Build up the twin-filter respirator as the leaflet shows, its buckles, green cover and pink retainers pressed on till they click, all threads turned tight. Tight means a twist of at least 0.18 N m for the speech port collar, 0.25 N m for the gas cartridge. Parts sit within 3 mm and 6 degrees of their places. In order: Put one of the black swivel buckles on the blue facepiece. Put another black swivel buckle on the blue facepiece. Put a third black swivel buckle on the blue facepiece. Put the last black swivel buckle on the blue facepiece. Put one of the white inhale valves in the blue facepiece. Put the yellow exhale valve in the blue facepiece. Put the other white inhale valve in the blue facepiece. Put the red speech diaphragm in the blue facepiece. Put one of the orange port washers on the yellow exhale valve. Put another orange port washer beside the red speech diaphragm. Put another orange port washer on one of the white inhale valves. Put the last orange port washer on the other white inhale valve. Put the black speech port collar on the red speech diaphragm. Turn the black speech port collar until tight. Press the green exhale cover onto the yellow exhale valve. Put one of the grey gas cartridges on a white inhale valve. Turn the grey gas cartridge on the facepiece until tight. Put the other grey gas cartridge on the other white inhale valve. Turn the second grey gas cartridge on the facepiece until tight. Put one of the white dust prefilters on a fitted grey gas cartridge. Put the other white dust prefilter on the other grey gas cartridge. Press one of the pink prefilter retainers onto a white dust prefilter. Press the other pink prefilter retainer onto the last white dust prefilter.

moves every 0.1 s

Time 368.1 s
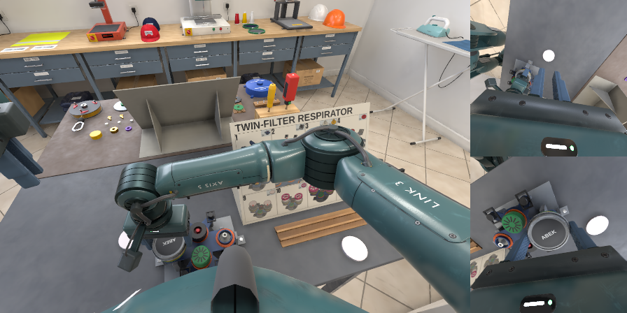C545 R463621301500600500400500505077e537558309 L417568306500600500459500591017e367530253 E500545

R500501501500560500500
R500501501500560500500e502514497
R500501501500561500500
R500501501500557500500
R500500501500535500500
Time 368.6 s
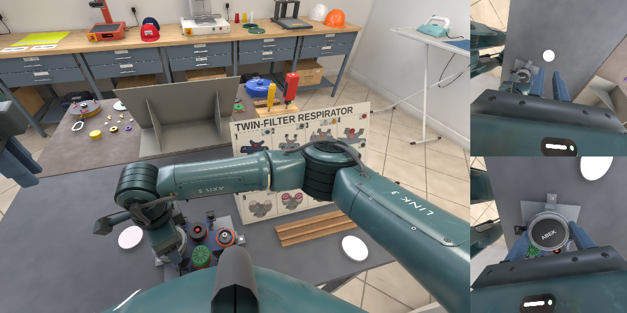C545 R463621301500600500454500589077e537564308 L417567305500600500459500591017e367530253 E500545

R500500501500513500500
hold
hold
R500501501500500500511
hold
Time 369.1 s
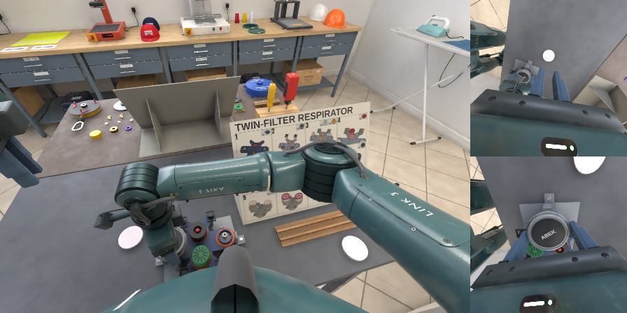C545 R463621302500600501459500591084e537565308 L417567305500600500459500591017e367530253 E500545

hold
hold
R499499499500495500500
R500499499500475500500
R500500500500453501500
